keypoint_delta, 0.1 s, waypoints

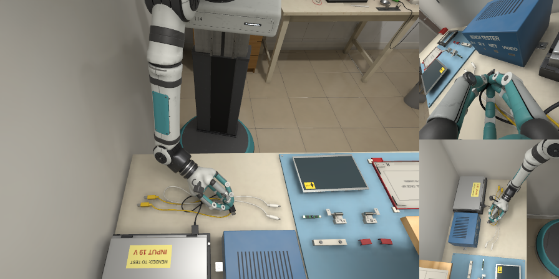R 58 659 204, 74 44 -51, -41 89 18, 9, tips 0 -12 146, 10 -4 145, 8 10 146, -5 12 147, -12 -6 147. Base. Camera 1525, 0 82 57, 100 0 0

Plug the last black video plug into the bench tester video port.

R504529504472451451499437455t500508496i490503494m493491494r505487492l513507492 B501500500
